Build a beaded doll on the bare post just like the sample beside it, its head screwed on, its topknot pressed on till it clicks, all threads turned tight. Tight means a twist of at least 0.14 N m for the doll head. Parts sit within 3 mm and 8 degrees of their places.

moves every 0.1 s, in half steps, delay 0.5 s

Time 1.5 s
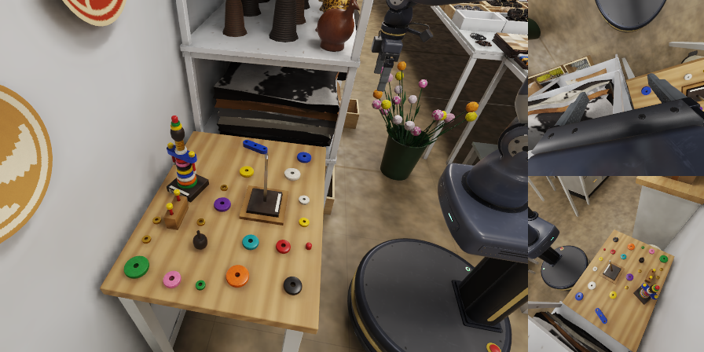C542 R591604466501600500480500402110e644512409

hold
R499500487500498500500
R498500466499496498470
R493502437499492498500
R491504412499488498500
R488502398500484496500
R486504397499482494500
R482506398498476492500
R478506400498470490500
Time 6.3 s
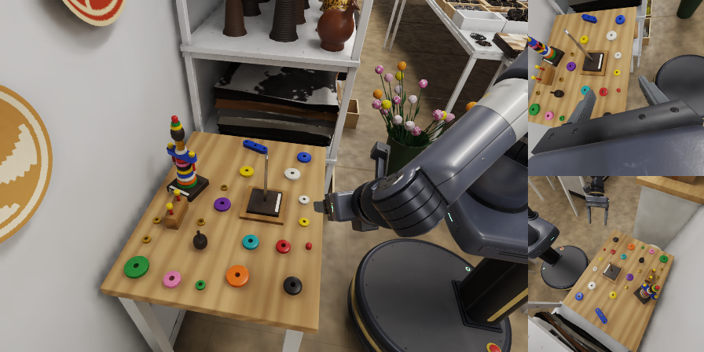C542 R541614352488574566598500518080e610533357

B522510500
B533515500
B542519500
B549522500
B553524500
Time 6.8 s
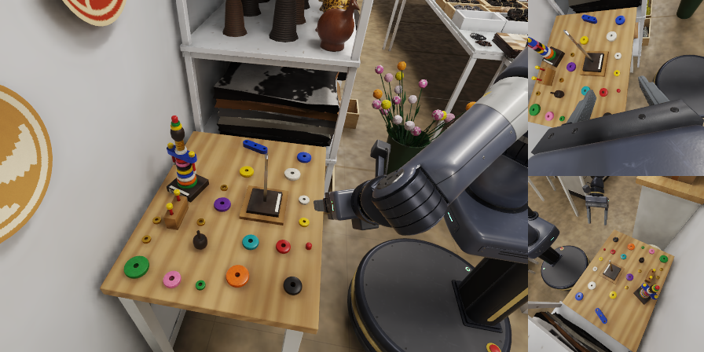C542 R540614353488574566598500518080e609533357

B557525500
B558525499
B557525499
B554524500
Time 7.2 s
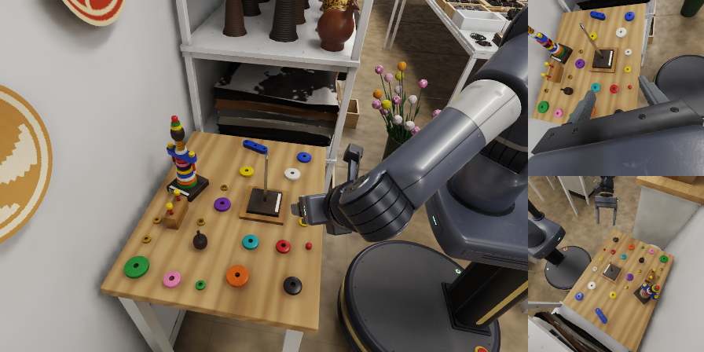C542 R523614349488574566598500518080e589533352

B548522500
B541519500
B532514500
B522509500
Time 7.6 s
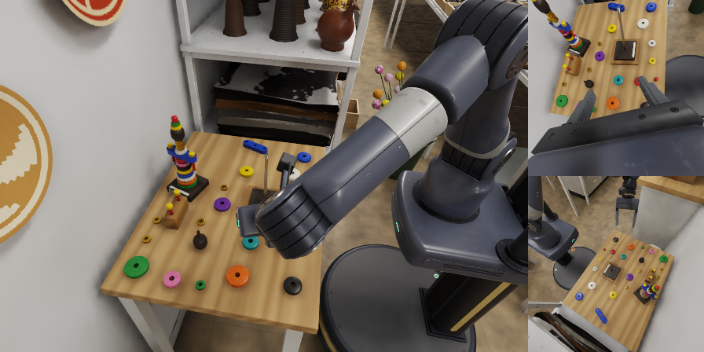C542 R496614343488574566598500518080e562533347

B511505500
hold
hold
hold
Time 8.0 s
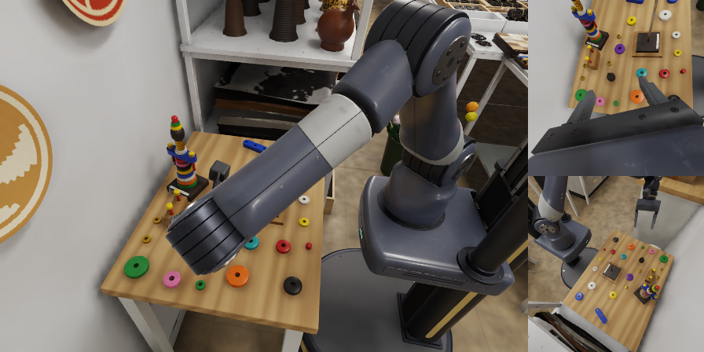C542 R476614339488574566598500518080e546532343

hold
R486514504500498500500
R468532506500496500500
R447554509503496501500
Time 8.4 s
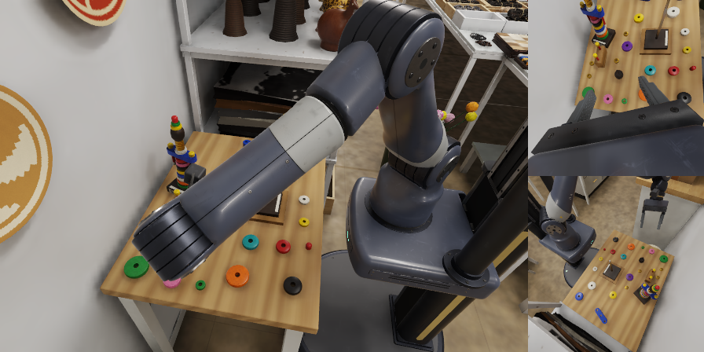C542 R470614337488574566598500518080e539532342

R432568511503494501500
R424574513503492501500
R423576513503492501500
R423576513501490502500
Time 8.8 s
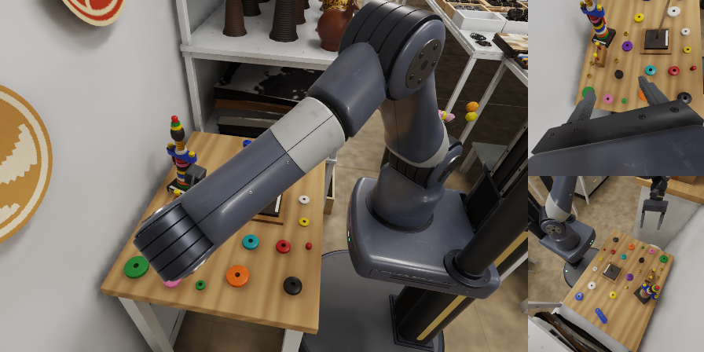C542 R469615337488574566598500519080e538533341

R424576513501490502500
R426574512503492501500
R426572512503492501500
R441558510502492504500
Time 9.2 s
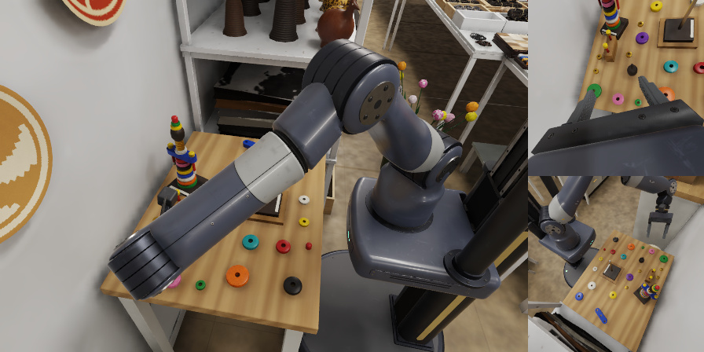C542 R455630339485573567597499522080e527546339

R459540508
R480518505
hold
hold
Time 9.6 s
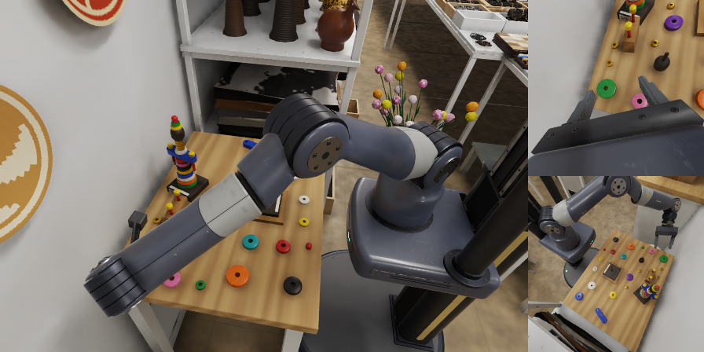C542 R436649342481571567596498529080e512570337

hold
hold
hold
R502496499
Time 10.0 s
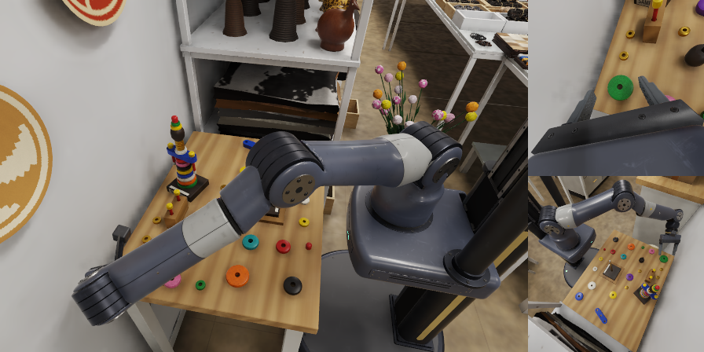C542 R428657343478571567595500531080e510578338

hold
R502498499
hold
hold
R509498496500486500500
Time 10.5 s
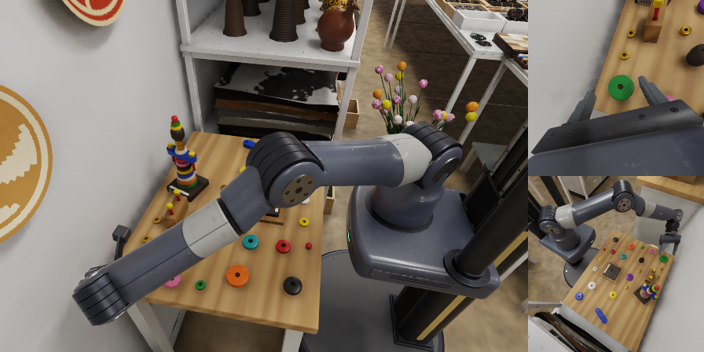C542 R428656343478571567595500532080e510578338

R516498491500472500500
R519496489500466500500
R519498489500466500500
R518498487500466500500
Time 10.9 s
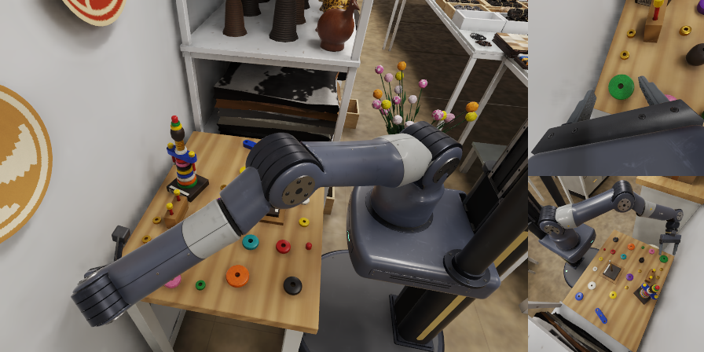C542 R428656343478571567595500532080e510578337

R519498485500466500500
R520498486498466501500
R520496486498464501500
R520496486500464500500
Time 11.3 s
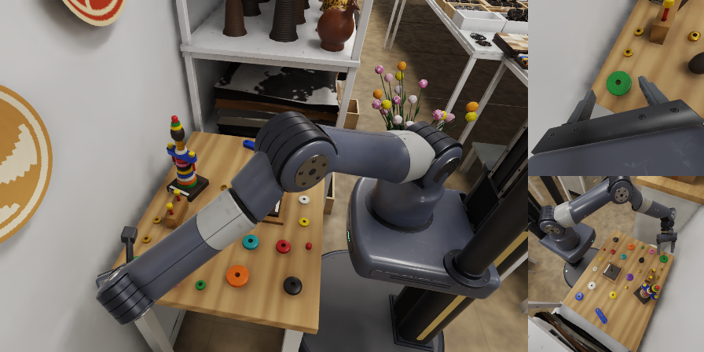C542 R431657341463571560585499553080e514566337

R520498486500466500500
R520498486500466500500
R522498486500466500500
R521498484500466500500
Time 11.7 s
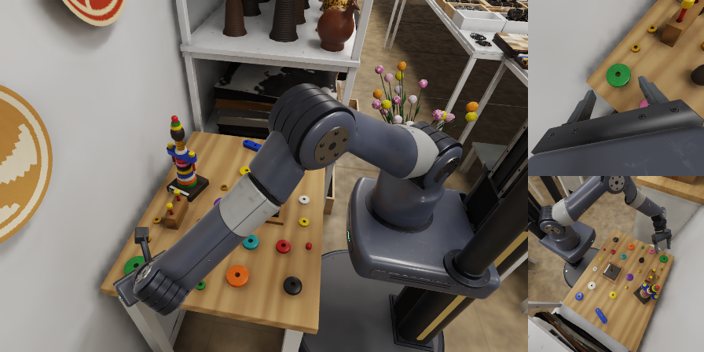C542 R435656337448571548567500574080e519556338

R521498484500466500500
R522498486498466501500
R521498488498470501500
R512498492500482500500
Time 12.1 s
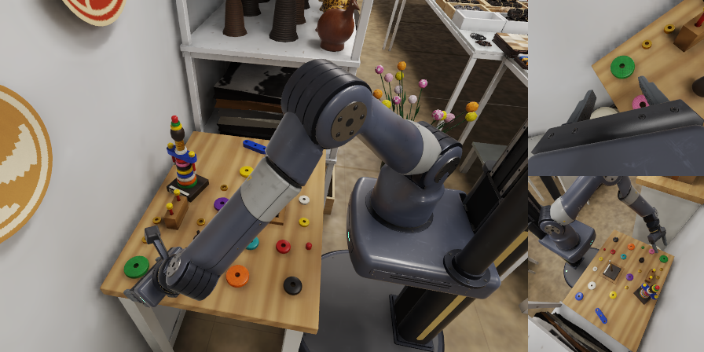C542 R439656334437571532546500589080e523549340

hold
hold
hold
hold
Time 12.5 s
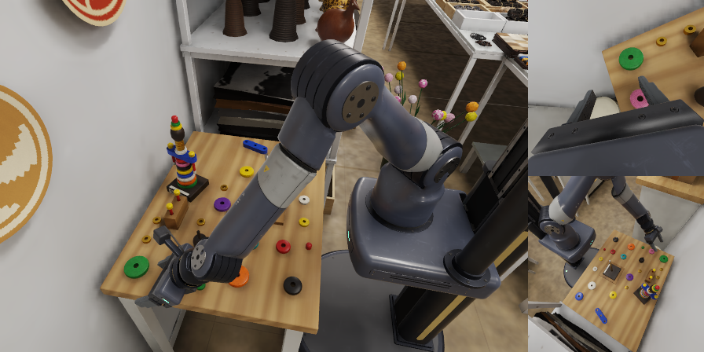C542 R444656330431571515522500598080e526544343

hold
R522498505
R547498511
R573498515
R585500518
R576498516
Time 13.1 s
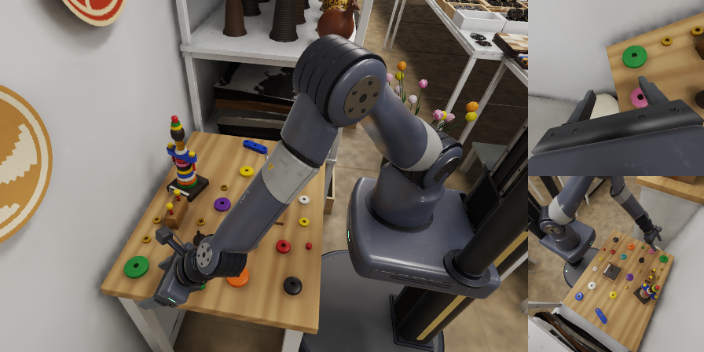C542 R444656330431571514520500598080e526544343

R554498513
R530500508
hold
hold
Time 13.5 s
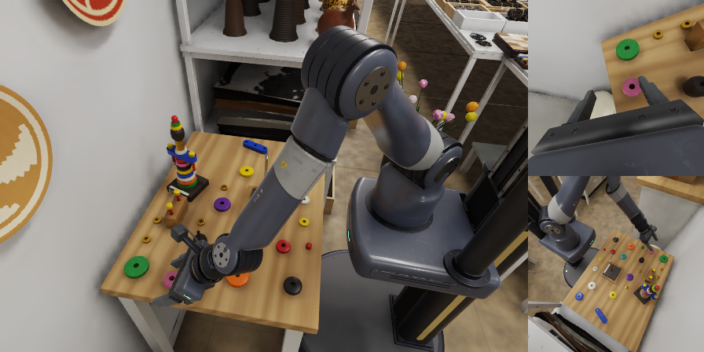C542 R456656332431571514520500598080e531538343

hold
hold
hold
hold
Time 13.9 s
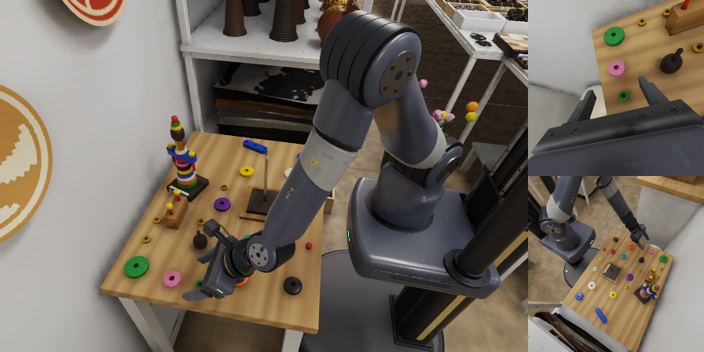C542 R466656334431571514520500598080e534536343

R501500502
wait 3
R502498505498514496500
R507500510497530493500
R510500508498536490500
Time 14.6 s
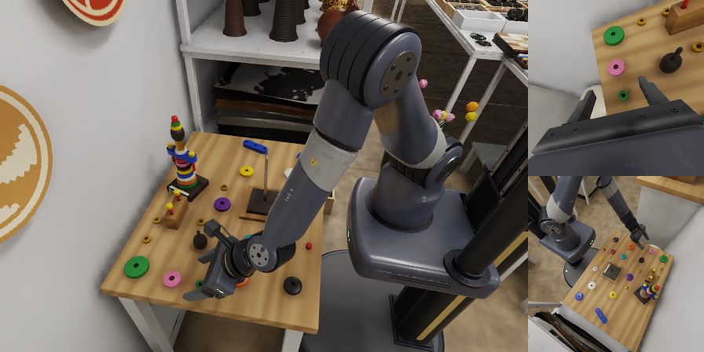C542 R466657334431571514520500598080e534536343

R510500508497536488500
R512502508495536489500
R512502508493536490500
R512500508493536490500
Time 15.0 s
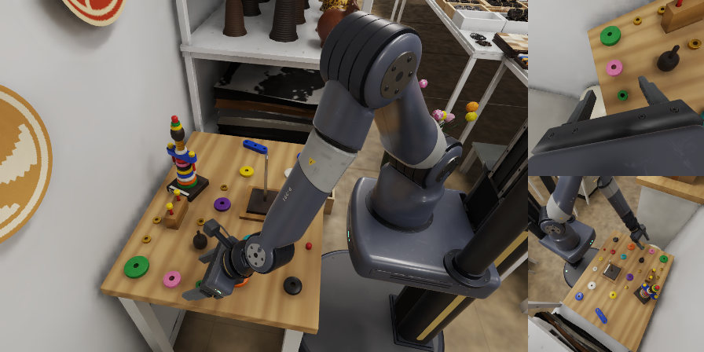C542 R466657335435573521531500595080e534537342

R512500508493536490500
R512502508492536493500
R510500508492536493500
R510500507490536493500
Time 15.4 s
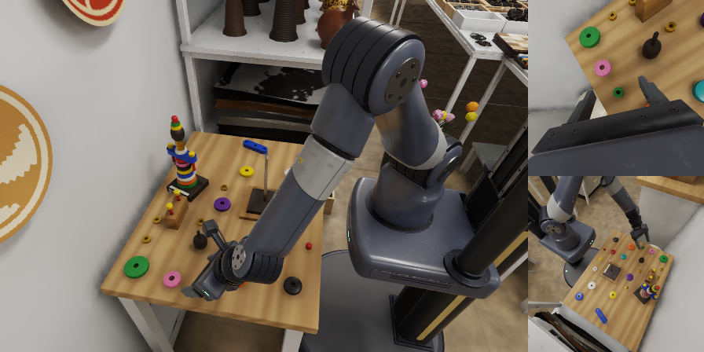C542 R468657336449579534555500583080e534538340

R511500506490536493500
R511500506490536493500
R511500506490536493500
R511500504491534495500
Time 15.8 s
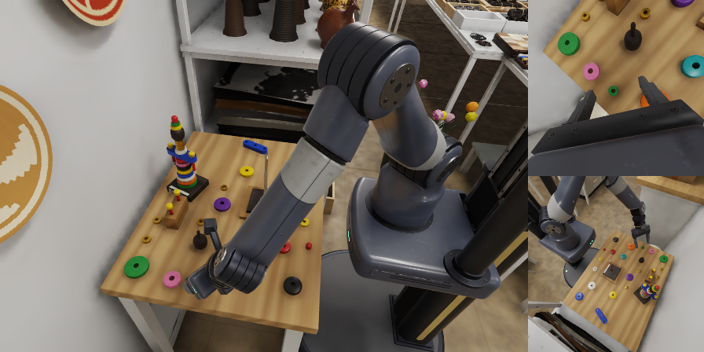C542 R470657338464584542576500565080e533539340

R510498502490536498500
R511498504490536498500
R511500504490536498500
R510500502490536498500
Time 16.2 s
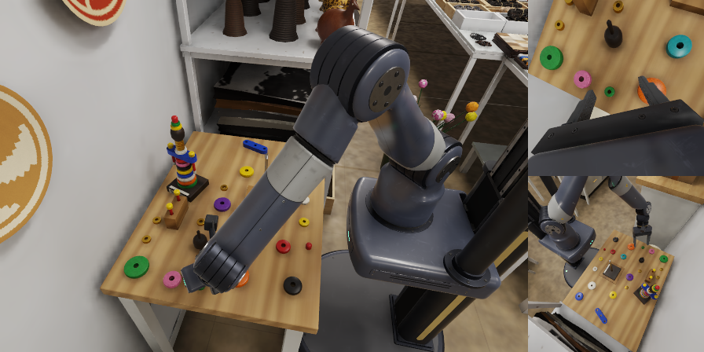C542 R472658338479588543589500545080e531540341

R510498502493536499500
R509498505493536499500
R510500502494538501500
R510500502494538501500
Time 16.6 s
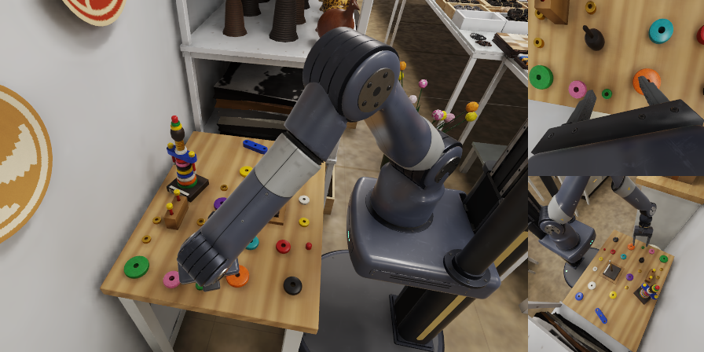C542 R475658339494591540599500515080e528541343

R510500502494536501500
R508498503494536501500
R508498503495538502500
R508498503496538502500
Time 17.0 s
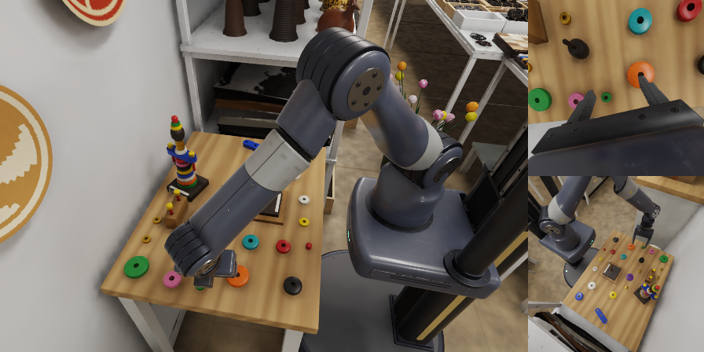C542 R476658339505593536599500487080e526542345

R508498503496536502500
R508500503496536502500
R508498503498538501500
R508498503498538501500
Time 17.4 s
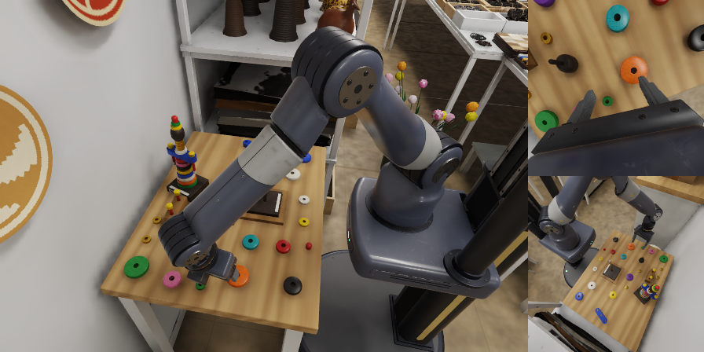C542 R478658339513595530593499463080e525542347

R510498502498536501500
R510498502498536501500
R508500503500538500500
R508500503500538500500
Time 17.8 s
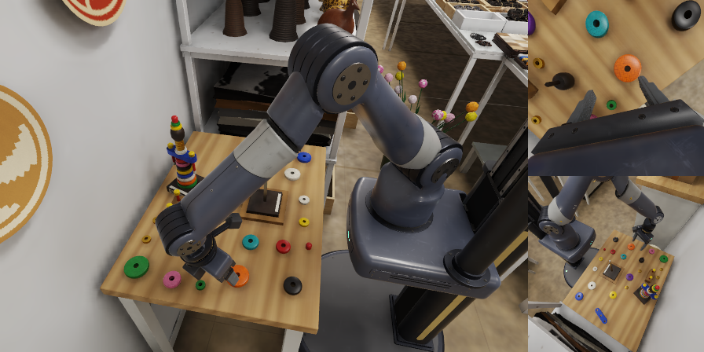C542 R479658340519595523578500438080e524542349

R507498501499536498500
R505498502499536498500
R508498503501538497500
R510498502501538497500
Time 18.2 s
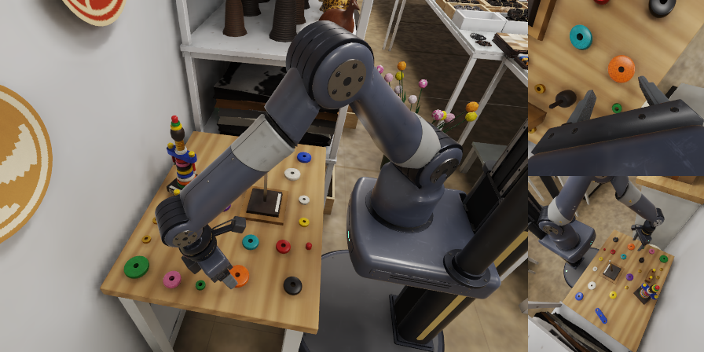C542 R481658340525596515554500416080e523542352

R507498501501536497500
R507498501500536496500
R508498503500538496500
R508498503498538496500
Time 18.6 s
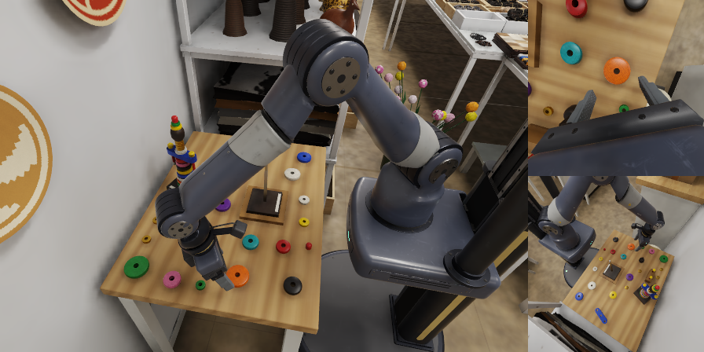C542 R482658340529595509531499405080e523542354

R505498502498536495500
R507498501499536494500
R506498499499536494500
R507498501498536495500
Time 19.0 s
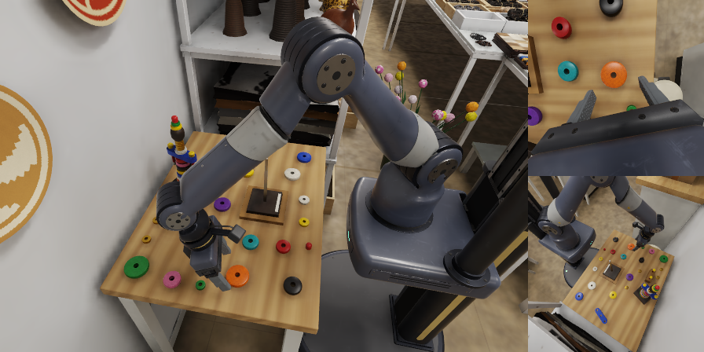C542 R484658340533594500499500400080e522542357

R507498501497536493500
R507498501495538494500
R504498500495538494500
R504498500495536494500
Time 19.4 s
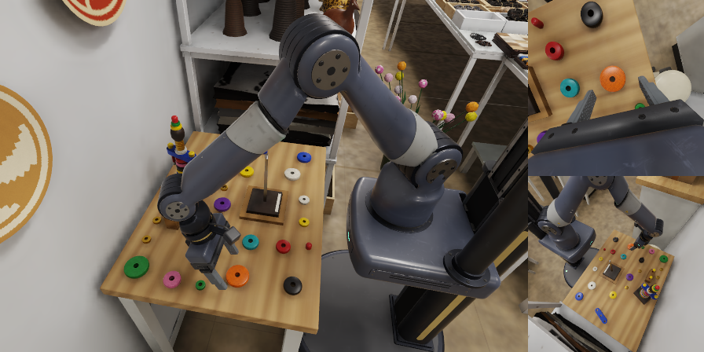C542 R485658340536593489471500404080e521542360

R504498500495536494500
R504496500496536495500
R504496500496536495500
R504498500493536494500
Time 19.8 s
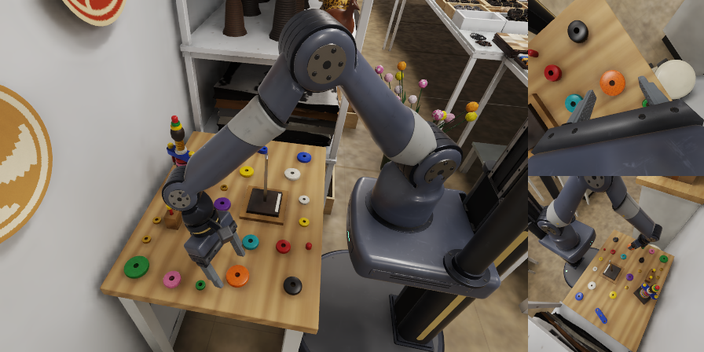C542 R486658340536590476445500416080e521541364

R503498501493536494500
R503498501494536496500
R503498501493536499500
R503498501492538497500
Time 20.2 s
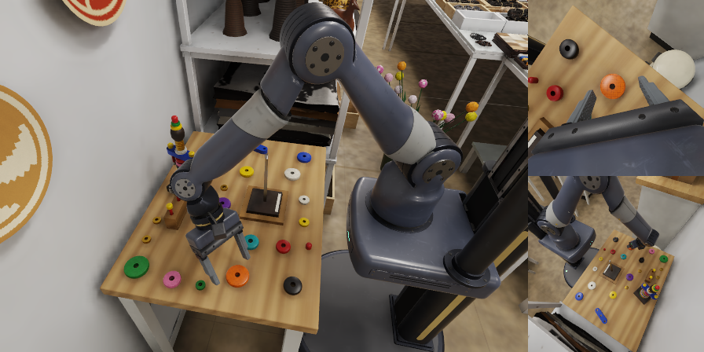C542 R486657340532588466426500432080e521540367

R501496502492538497500
R501498502493536499500
R501498502493536499500
R501498502493536499500
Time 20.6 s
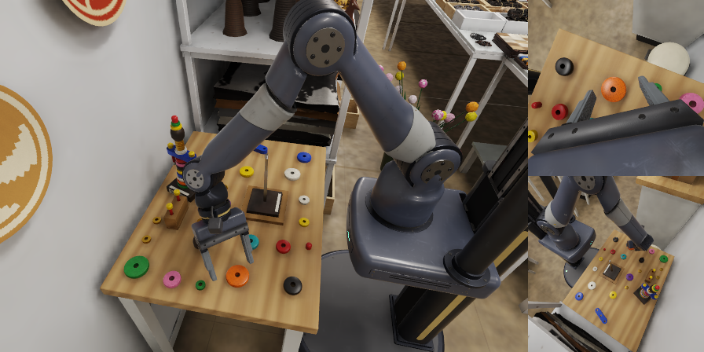C542 R487657339522585452409500458080e523538371

R502498504491536500500
R502498504491536500500
R499496503492536502500
R499496503492538502500
